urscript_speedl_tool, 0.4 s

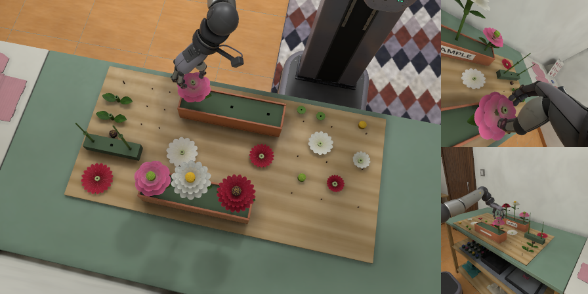R -88 893 488, 0 100 0, -91 0 -42, 36, tips 12 12 105, 20 61 105, 5 60 105, -9 35 51. Base. Camera 1859, -1 95 32, 100 1 0

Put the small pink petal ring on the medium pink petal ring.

speedl(in_tool([0.002, 0.001, 0.013, 0.00, 0.00, 0.00]), a=5)
rq_move(188)
set_thumb([0.000, 0.000, 0.000])
set_index([0.000, 0.000, 0.000])
set_middle([0.000, 0.000, 0.000])
set_ring([0.000, 0.000, 0.000])
set_base([0.000, 0.000, 0.000])
